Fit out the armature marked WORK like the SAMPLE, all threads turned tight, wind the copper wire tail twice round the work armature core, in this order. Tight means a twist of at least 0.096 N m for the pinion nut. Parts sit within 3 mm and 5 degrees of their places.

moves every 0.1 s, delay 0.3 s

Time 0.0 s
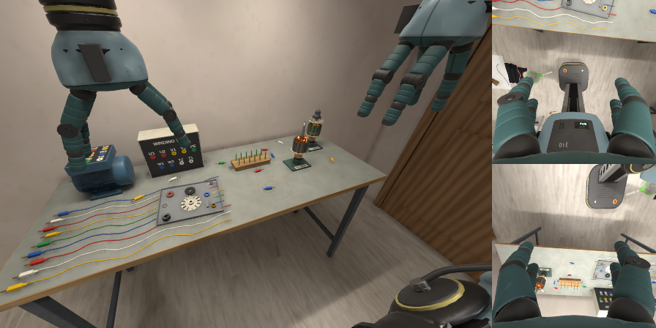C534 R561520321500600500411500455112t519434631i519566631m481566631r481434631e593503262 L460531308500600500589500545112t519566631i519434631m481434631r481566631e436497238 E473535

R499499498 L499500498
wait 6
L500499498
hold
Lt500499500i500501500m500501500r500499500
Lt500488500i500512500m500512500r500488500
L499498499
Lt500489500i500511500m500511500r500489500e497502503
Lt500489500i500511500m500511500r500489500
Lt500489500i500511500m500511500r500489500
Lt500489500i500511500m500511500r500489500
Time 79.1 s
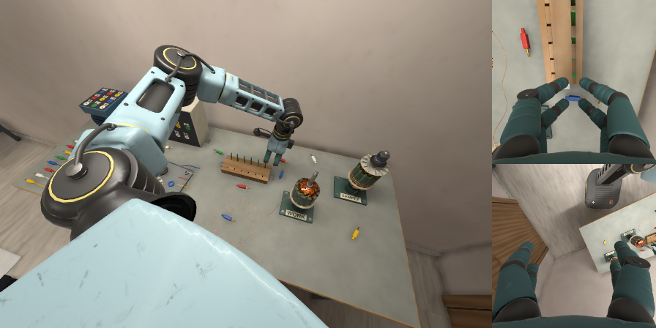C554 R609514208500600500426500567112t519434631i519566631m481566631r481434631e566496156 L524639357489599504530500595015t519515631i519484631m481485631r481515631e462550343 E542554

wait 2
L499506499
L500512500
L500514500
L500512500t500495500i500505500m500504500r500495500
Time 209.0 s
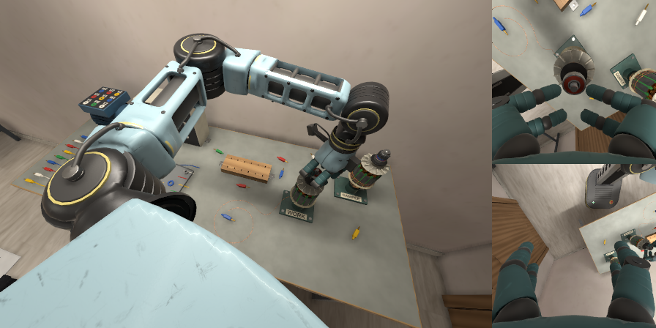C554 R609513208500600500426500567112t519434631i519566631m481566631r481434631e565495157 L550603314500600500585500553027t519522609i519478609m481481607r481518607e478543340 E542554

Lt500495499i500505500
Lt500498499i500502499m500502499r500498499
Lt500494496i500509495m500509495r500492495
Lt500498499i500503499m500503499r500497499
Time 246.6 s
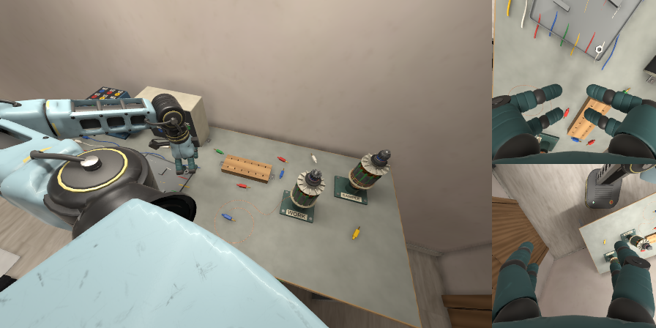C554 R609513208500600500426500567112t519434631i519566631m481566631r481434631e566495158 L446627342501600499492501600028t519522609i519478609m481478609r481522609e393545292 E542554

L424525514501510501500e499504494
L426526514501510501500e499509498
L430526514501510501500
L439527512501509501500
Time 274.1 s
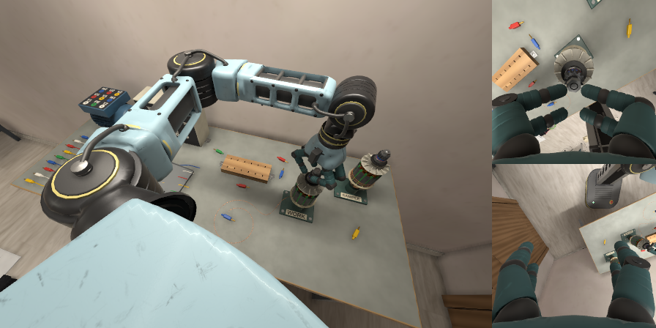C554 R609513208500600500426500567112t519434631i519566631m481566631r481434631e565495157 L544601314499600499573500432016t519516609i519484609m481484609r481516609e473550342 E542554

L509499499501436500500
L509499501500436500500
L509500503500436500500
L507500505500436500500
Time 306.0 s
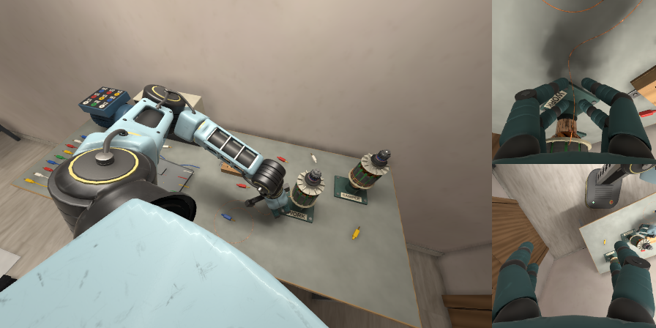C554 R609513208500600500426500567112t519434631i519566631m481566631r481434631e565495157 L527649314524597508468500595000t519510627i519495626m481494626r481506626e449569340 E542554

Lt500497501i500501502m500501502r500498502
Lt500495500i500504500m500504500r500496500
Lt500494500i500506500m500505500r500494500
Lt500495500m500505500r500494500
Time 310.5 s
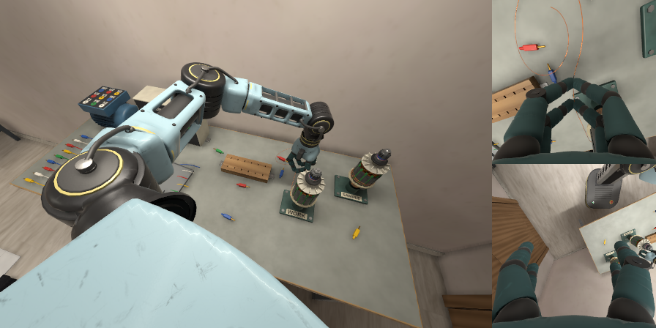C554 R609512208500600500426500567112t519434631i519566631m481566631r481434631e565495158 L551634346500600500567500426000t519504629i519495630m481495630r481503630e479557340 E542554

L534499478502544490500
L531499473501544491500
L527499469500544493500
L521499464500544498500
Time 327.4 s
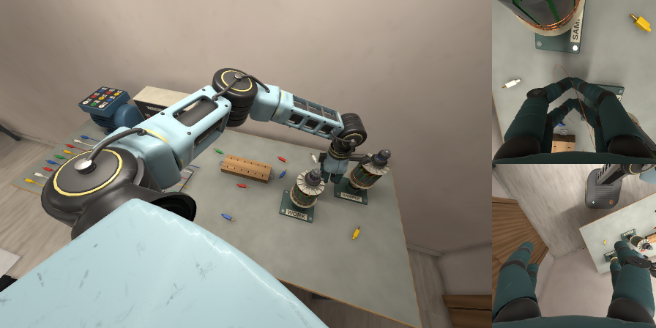C554 R609513208500600500426500567112t519434631i519566631m481566631r481434631e565495157 L572634331511599497474500404000t519502631i519493632m481496631r481505632e492557334 E542554

L500499457504544504500
L494499458503544502500
L487499459501544501500
L482500461500544500500
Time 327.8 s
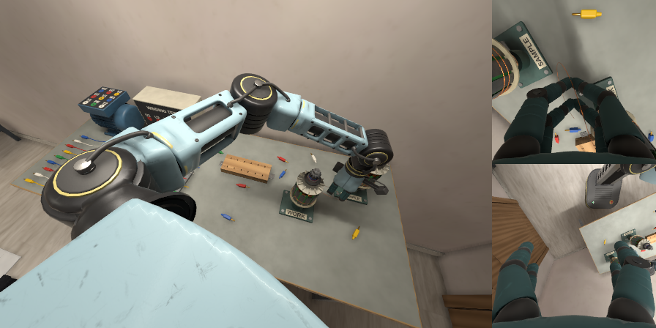C554 R609513208500600500426500567112t519434631i519566631m481566631r481434631e565495157 L575634315501600499423500437000t519502631i519493632m481496631r481505632e502556328 E542554

L476500464499544500500
L471500468499544500500
L467499472500543501500
L463500476500540501500
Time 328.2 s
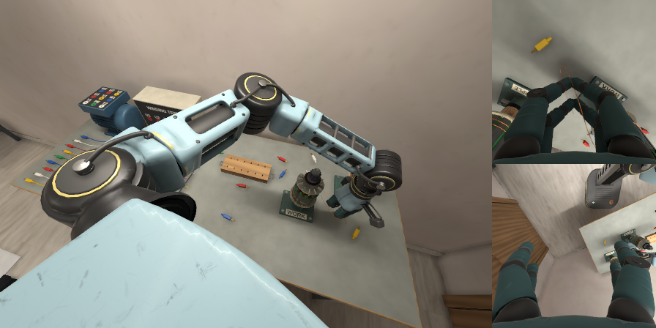C554 R609513208500600500426500567112t519434631i519566631m481566631r481434631e565495158 L570634301500600500401500486000t519502631i519493632m481496631r481505632e502555328 E542554

L460500481500535501500
L458500486499528500500
L457500492499519500500
L456501498499512501500e476493514
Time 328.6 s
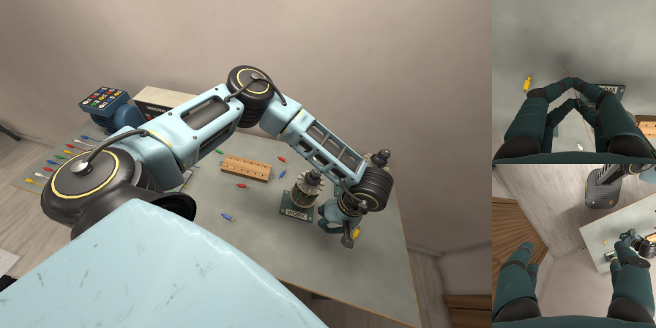C554 R609513208500600500426500567112t519434631i519566631m481566631r481434631e565495158 L558634292500600501407500536000t519502631i519493632m481496631r481505632e498553331 E542554

L456502504500506501500e474492514
L457502510500502501500
L459501515500498501500
L461501520500495501500
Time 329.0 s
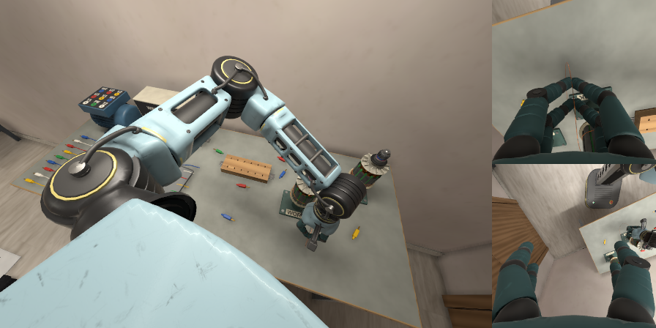C554 R609513208500600500426500567112t519434631i519566631m481566631r481434631e565495157 L543635290501600500415500553000t519502631i519493632m481496631r481505632e489551336 E542554

L464502525500492501500
L468502527500489501500
L474502526500485500500
L480501521500484500500
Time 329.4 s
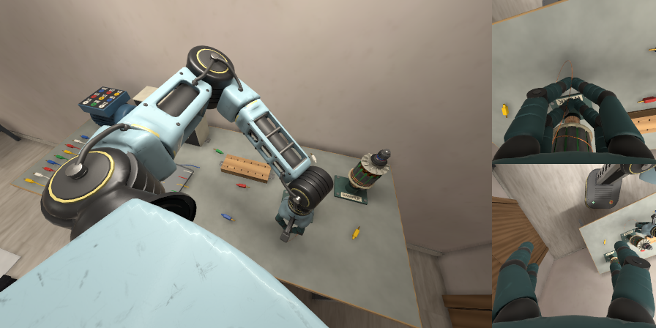C554 R609513208500600500426500567112t519434631i519566631m481566631r481434631e565495158 L529635297500600500413500550000t519502631i519493632m481496631r481505632e475549341 E542554

L486501513500485500500
L492500505500489501500
L496500501
hold
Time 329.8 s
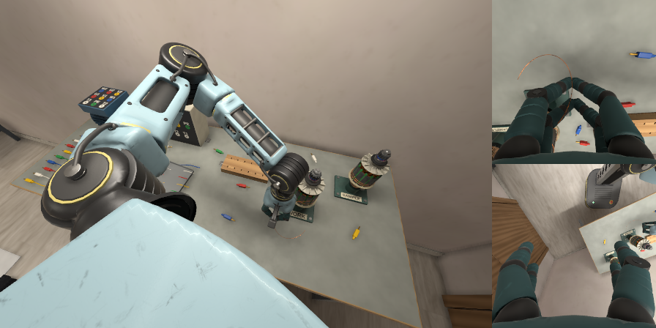C554 R609513208500600500426500567112t519434631i519566631m481566631r481434631e565495157 L522636304500600500406501533000t519502631i519493632m481496631r481505632e464549343 E542554

hold
hold
Lt500466472r500454452
L499500499t500474480i500541463m500538465r500461464
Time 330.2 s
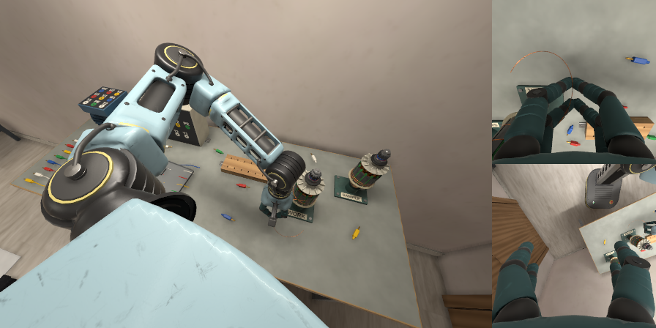C554 R609513208500600500426500567112t519434631i519566631m481566631r481434631e565495158 L521636305499600500404500528000t519502631i519493632m481496631r481505632e463549343 E542554

Lt500497494i500516488m500513489r500487488
Lt500520500i500487498m500484499r500515499
Lt500523501i500480500m500479500r500521500
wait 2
Li500495500
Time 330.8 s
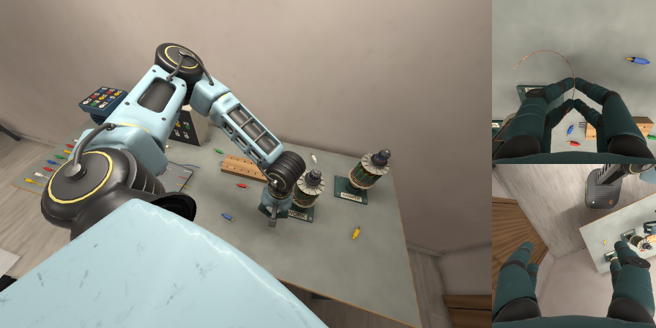C554 R609513208500600500426500567112t519434631i519566631m481566631r481434631e565495158 L521636305499600500404500528005t519512630i519491629m481491629r481509630e463549343 E542554

hold
L499500499
L498500498
L498499497
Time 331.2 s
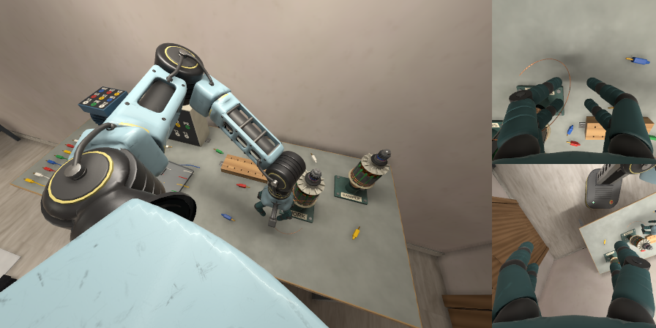C554 R609513208500600500426500567112t519434631i519566631m481566631r481434631e565495158 L521636305499600500404500528035t519526631i519475631m481475631r481525631e463549343 E542554

L498499496
L499499496
L499500496
L499500496
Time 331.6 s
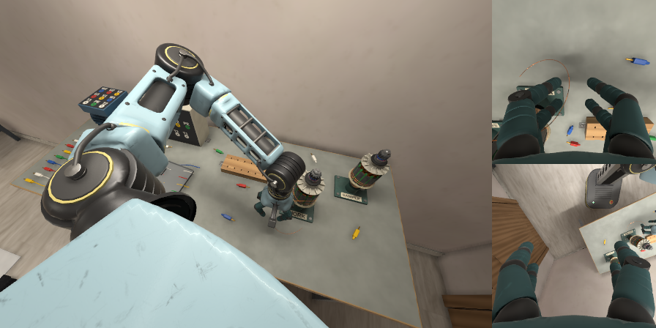C554 R609513208500600500426500567112t519434631i519566631m481566631r481434631e565495158 L521636304499600500404500528036t519526631i519474631m481474631r481526631e463549343 E542554

L498499495
L498495495
L497491495
L497484495
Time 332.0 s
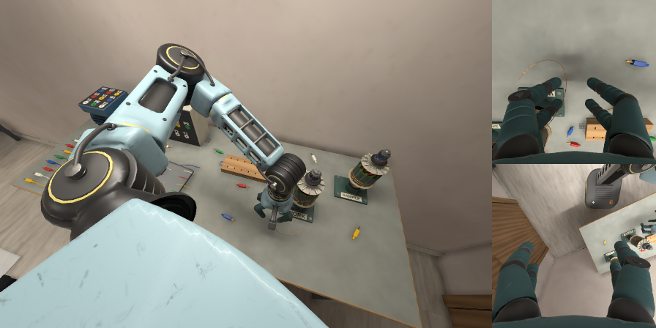C554 R609513208500600500426500567112t519434631i519566631m481566631r481434631e565495158 L520636303499600500404500528036t519526631i519474631m481474631r481526631e464549343 E542554

L497478495
L497471494500499500500
L497468494500497500500t500503500i500496500m500497500r500503500
L497468494501491500500t500504500m500496500r500504500
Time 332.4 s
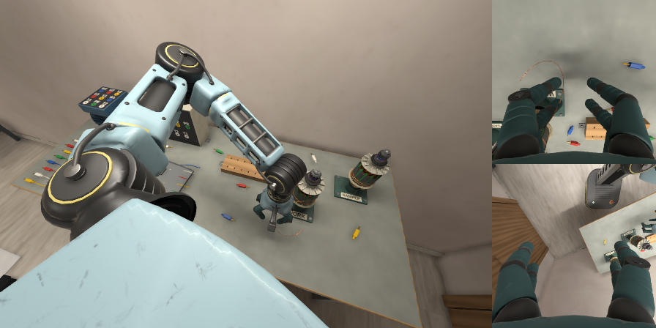C554 R609513208500600500426500567112t519434631i519566631m481566631r481434631e565495157 L520632301500600500404500528036t519526631i519474631m481474631r481526631e463547343 E542554

L498472495501483500500r500504500e499485498
L499479495501473500500i500498500
L501486496500463500500
L502492497501454500500
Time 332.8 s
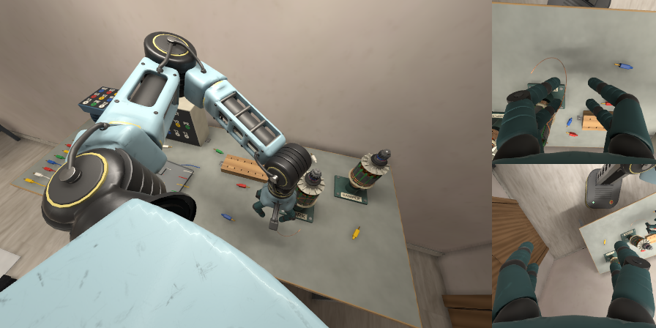C554 R609513208500600500426500567112t519434631i519566631m481566631r481434631e565495158 L519621299500600500402500522041t519529631i519471631m481472631r481528631e461542343 E542554

L503497498501447500500
L504499498501443501500e509500500
L504501498501441501500e509499500
L504501498501440501500
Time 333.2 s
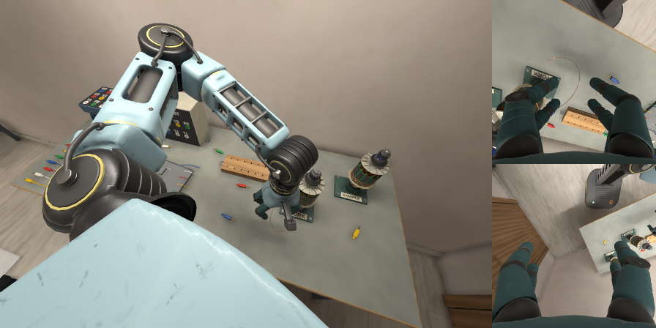C554 R609513208500600500426500567112t519434631i519566631m481566631r481434631e565495158 L520616298499600501403500475043t519530631i519470631m481470631r481530631e463541343 E542554

L503501498501440501500
L503500498501440501500
L503500499501440501500
L503501499501440501500e505501499
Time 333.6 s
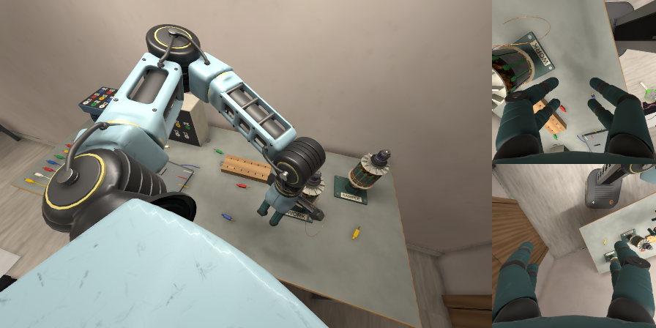C554 R609513208500600500426500567112t519434631i519566631m481566631r481434631e565495157 L521617297497600501437499423043t519530631i519470631m481470631r481530631e465541343 E542554

L503501499500440501500
L504501498500440501500
L504500498499440501500
L503501498499441501500e499501500
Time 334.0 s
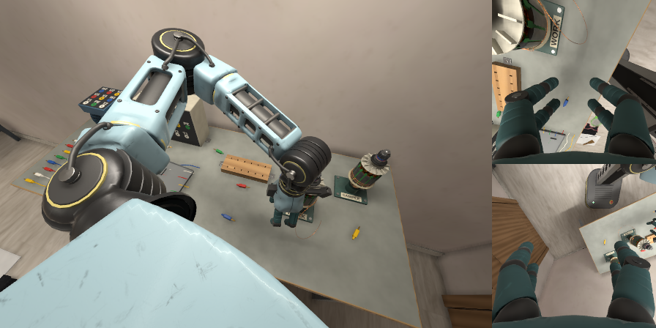C554 R609513208500600500426500567112t519434631i519566631m481566631r481434631e565495157 L523617297495600499515500401043t519530631i519470631m481470631r481530631e467542342 E542554

L503501499499441501500
L503501499499440501500
L503500498498440500500
L503500498498440500500
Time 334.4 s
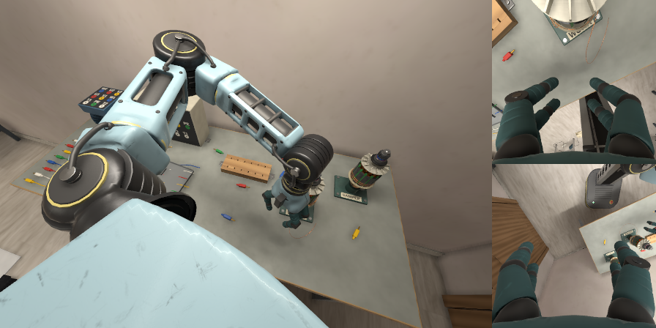C554 R609513208500600500426500567112t519434631i519566631m481566631r481434631e565495157 L525617296496600495577500437043t519530631i519470631m481470631r481530631e467543343 E542554

L502500498499440500500e494501501
L502501498499440500500
L503501498499440499500
L503501498498440499500e499501499
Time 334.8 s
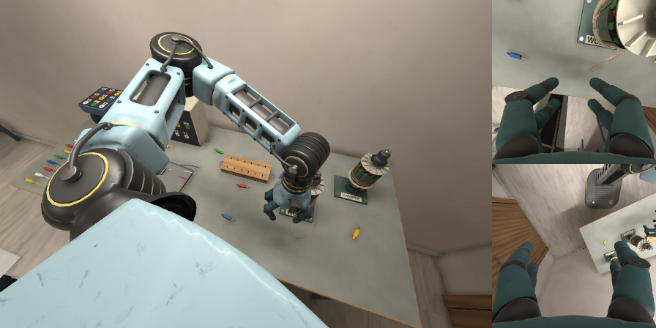C554 R609513208500600500426500567112t519434631i519566631m481566631r481434631e565495157 L526618296501600491600500505043t519530631i519470631m481470631r481530631e465544343 E542554

L503501498498440499500
L503500498499441499500
L503500498500441499500
L503500497500442498500
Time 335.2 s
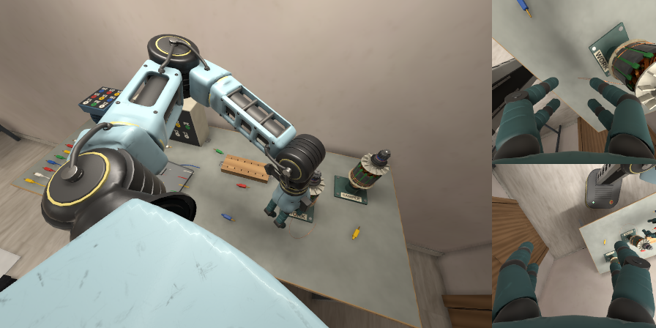C554 R609513208500600500426500567112t519434631i519566631m481566631r481434631e565495158 L528618295508599493570500571043t519530631i519470631m481470631r481530631e464544343 E542554

L503501497500443498500e512503499
L502501498500450498500
L502501498500458499500
L501500499500469499500
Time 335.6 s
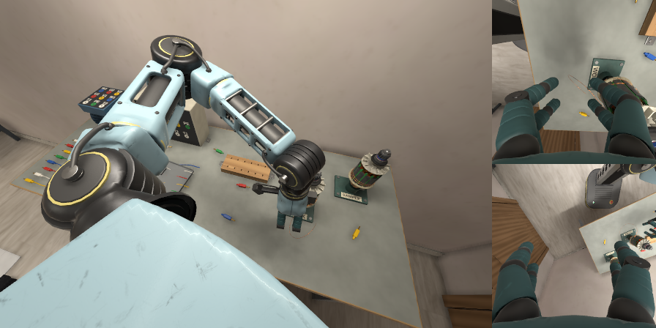C554 R609512208500600500426500567112t519434631i519566631m481566631r481434631e565495158 L529618295512599499514499599043t519530631i519470631m481470631r481530631e465545343 E542554

L501500499500478499500
L500499499500488499500
L499500499
L499500499500499500500
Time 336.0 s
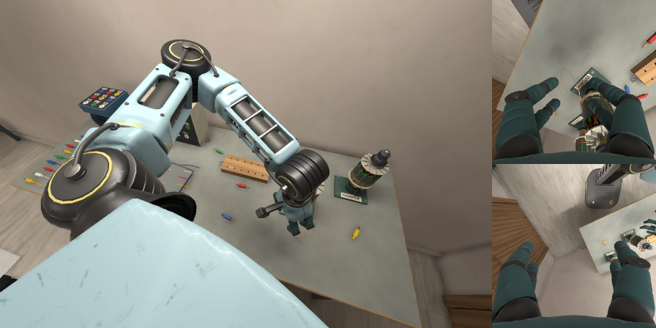C554 R609513208500600500426500567112t519434631i519566631m481566631r481434631e565495158 L530619295512599506458500591043t519530631i519470631m481470631r481530631e470547342 E542554

hold
hold
L499505499499499502500
L499511497498498504500
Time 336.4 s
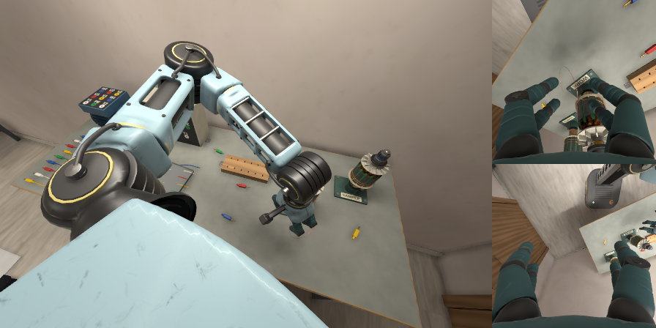C554 R609513208500600500426500567112t519434631i519566631m481566631r481434631e565495157 L531619294512599507451500587043t519530631i519470631m481470631r481530631e470547342 E542554

L499521495496497507500
L500528495495497508500e514512497
L501532498495497507500
L503533503497498505500t500494500i500506500m500506500r500494500
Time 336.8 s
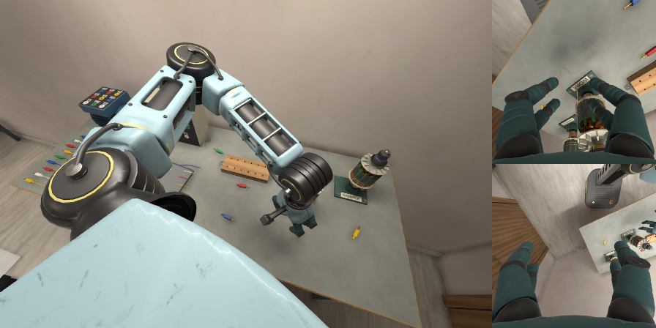C554 R609513208500600500426500567112t519434631i519566631m481566631r481434631e565495158 L531621294509599506450499586043t519530631i519470631m481470631r481530631e473549342 E542554

L503533507t500496499i500506499m500506499r500494499
L503532508t500484495i500524492m500524492r500475492
L503530506t500495500i500505500m500505500r500495500
L501526504i500502501m500502501r500498501
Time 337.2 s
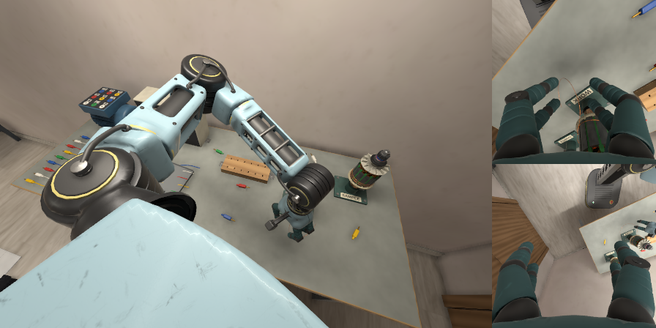C554 R609513208500600500426500567112t519434631i519566631m481566631r481434631e565496157 L531632293501600501447500585042t519529631i519471631m481471631r481529631e476554341 E542554

L500520502t500498500i500504500m500504500r500496500
L499514501t500482493i500527488m500526488r500473488
L499508500t500495499i500506499m500506499r500493499
Lt500505502i500491503m500491503r500509503
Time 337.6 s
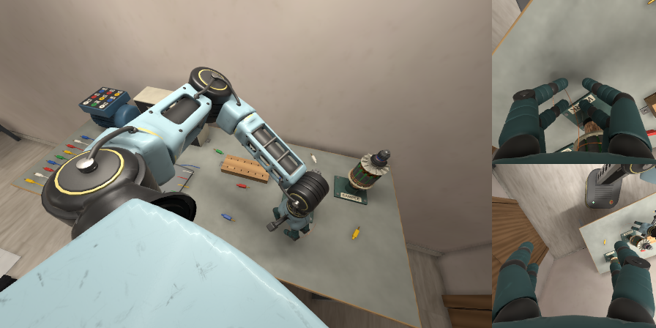C554 R609513208500600500426500567112t519434631i519566631m481566631r481434631e565496157 L533644296500600501447499585022t519520631i519482630m481482630r481518630e478560340 E542554

Lt500509504m500487505
Lt500500502i500497504m500498503r500502503
Lt500497501i500501501m500502501r500498501
Lt500496501i500503501
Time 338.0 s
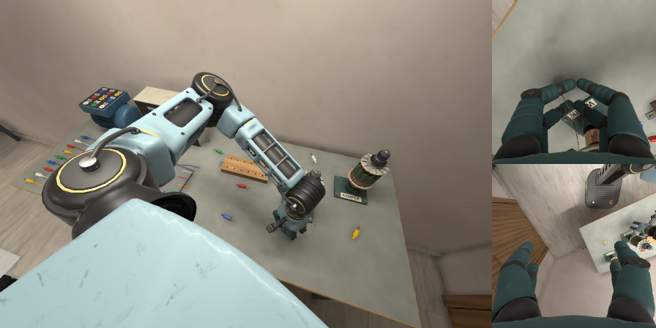C554 R609513208500600500426500567112t519434631i519566631m481566631r481434631e565496157 L533647296500600501447499585011t519516630i519488629m481487629r481512629e478562340 E542554

Lt500496500i500505500m500504500r500496500
Lt500495500m500504500r500496500
Lt500494500i500505500m500504500r500496500
Lt500495500i500505500m500504500r500496500
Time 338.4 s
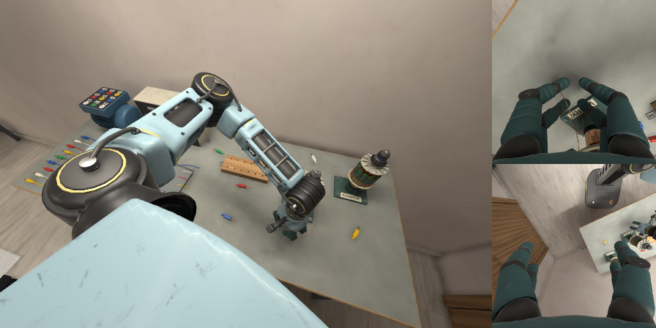C554 R609513208500600500426500567112t519434631i519566631m481566631r481434631e565496157 L533647296500600501447499585010t519513631i519487631m481487631r481512631e478562340 E542554

Lt500495500i500505500m500504500r500496500
Lt500496500i500504500m500504500r500496500
Lm500504500r500496500
Lt500495498i500507497m500505498r500495498
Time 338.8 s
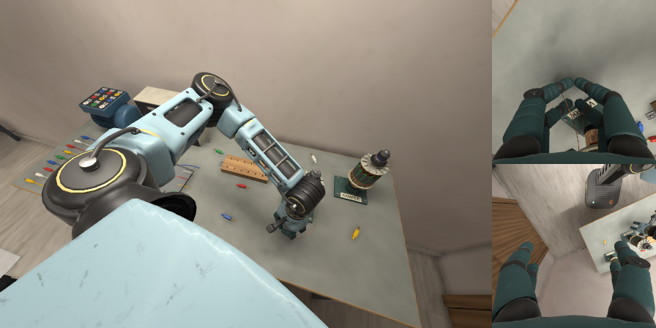C554 R609513208500600500426500567112t519434631i519566631m481566631r481434631e565496157 L533647296500600501447499585000t519508631i519492631m481491631r481508631e478562340 E542554

Lt500495498i500508497m500505498r500494498
Lm500505498
Lt500495498m500505498
L499499499
L498496500499504500500t500496498i500507497
L496492500499509500500i500506497
L494486501500512500500
L492481501500513500500e494485504
L490478502500514500500t500497498e492483504
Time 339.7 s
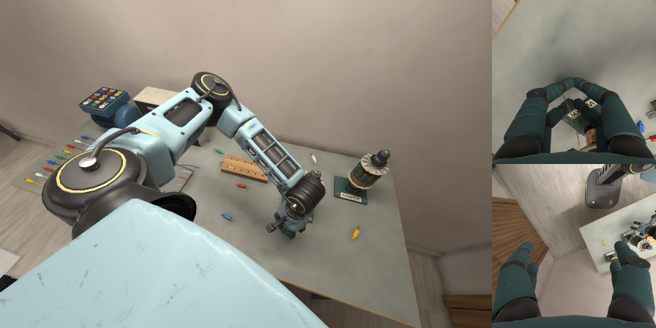C554 R609513208500600500426500567112t519434631i519566631m481566631r481434631e565496157 L532645296500600500451500587000t519506631i519494632m481493631r481506631e477561340 E542554

L489478504500516500500
L487481508500522500500t500491495i500515492m500513493r500487492
L485486512500528500500t500477486i500533477m500532478r500468477
L483493517500535500500t500468475i500544457m500543459r500457458
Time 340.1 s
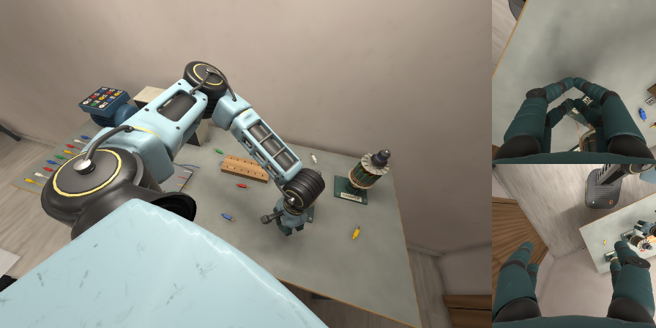C554 R609513208500600500426500567112t519434631i519566631m481566631r481434631e565495158 L529638297500600500467500594000t519506631i519494631m481493631r481506631e474555341 E542554

L483497521500540500500t500467474i500545454m500544456r500457456
L484499524500542501500r500457456e477490503
L486499527501543500500t500468475i500545454e477489501
L488500531501544500500e479489500
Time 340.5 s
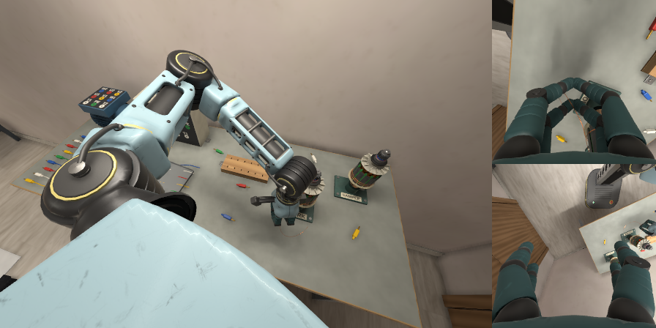C554 R609513208500600500426500567112t519434631i519566631m481566631r481434631e565495157 L524634302501600500506500600000t519504629i519495631m481495630r481504630e466551343 E542554

L490500535501544500500
L495499538500544500500
L499500540500544500500
L505500540500544500500
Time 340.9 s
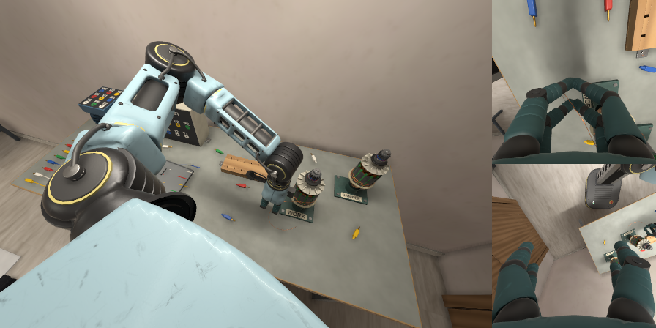C554 R609513208500600500426500567112t519434631i519566631m481566631r481434631e565495157 L520634311501600500550500586000t519503629i519495631m481495630r481504630e459548343 E542554

L509500540501544500500
L515499538501543500500
L520499536501543500500e516498501
L526499532501544499500e524497500
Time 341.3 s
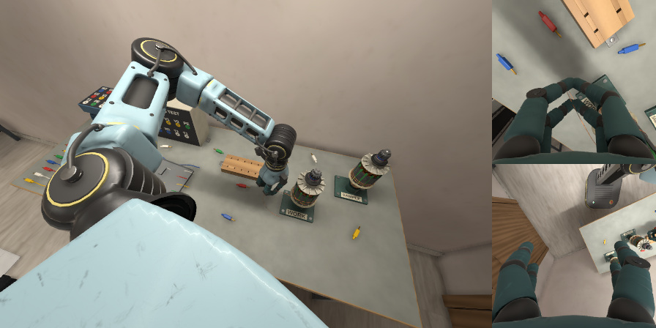C554 R609512208500600500426500567112t519434631i519566631m481566631r481434631e565495158 L521634325500600499588500548000t519503629i519495631m481495630r481504630e454547343 E542554

L529500529501544499500
L533500524501544499500
L536498520501544499500
L538499514500544500500
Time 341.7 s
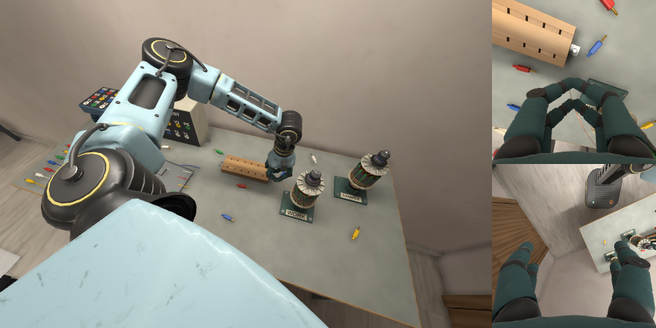C554 R609512208500600500426500567112t519434631i519566631m481566631r481434631e565495158 L530634339500600499600500490000t519503629i519495631m481495630r481504630e461546343 E542554

L540499508500544499500
L541500502501544499500
L541500497501544498500
L540500492502544496500
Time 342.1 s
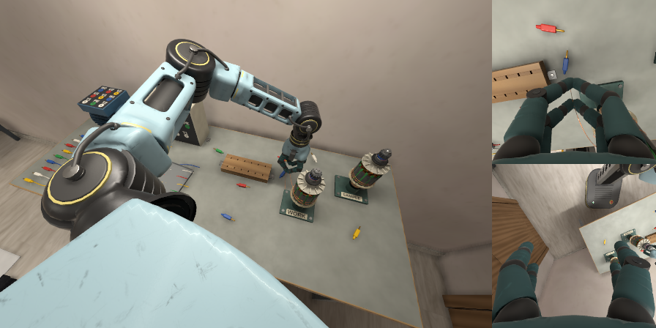C554 R609512208500600500426500567112t519434631i519566631m481566631r481434631e565495158 L543633345499600499580500440000t519503629i519495631m481495630r481504630e473548342 E542554

L539499487503543494500
L536499482503543492500
L534499477502543491500e519503491
L530500472501544492500
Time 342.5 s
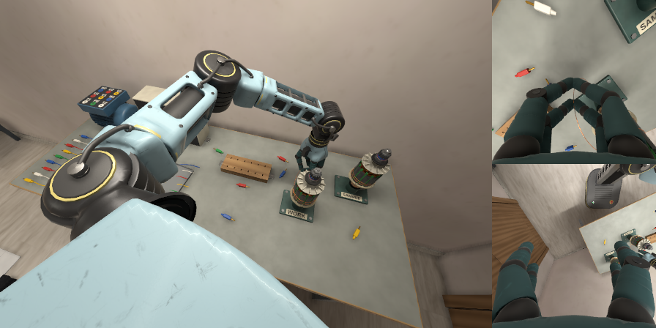C554 R609512208500600500426500567112t519434631i519566631m481566631r481434631e565495158 L558634343502600500538499408000t519503629i519495631m481495630r481504630e485551338 E542554

L526500469500544495500
L520500465501543500500
L515499461502543505500
L510499459504543507500
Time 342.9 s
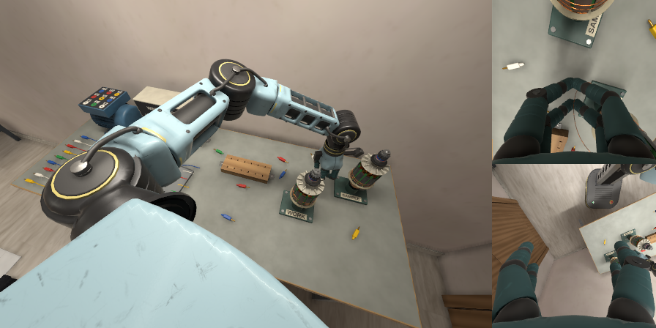C554 R609513208500600500426500567112t519434631i519566631m481566631r481434631e565496157 L569635336510599499492500400000t519503629i519495631m481495630r481504630e490553336 E542554

L506499458504543506500
L502499458504543504500
L498499459502543503500
L491499459501544501500
